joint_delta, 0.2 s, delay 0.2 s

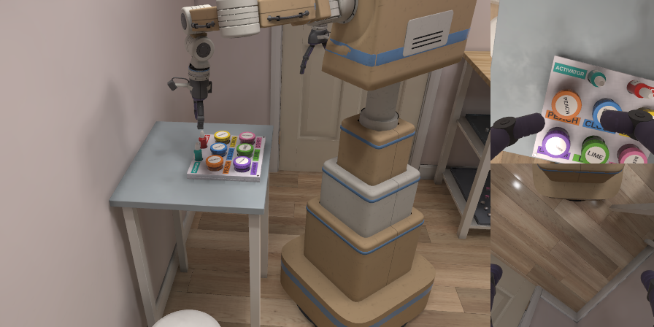R joints 89 -7 -96 75 -84 1 82, 360 -22 938, -2 0 -100, 0 100 0, 126, tips 0 -74 146, 0 74 147. L joints 69 108 -81 114 -75 -4 -105, 172 594 949, 3 8 -100, 93 -37 0, 46, tips 0 32 130, 0 -31 131. Torso joints 563. Base. Camera -885 1088 1559, 71 -44 -54, -54 -84 -2

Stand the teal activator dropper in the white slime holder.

done
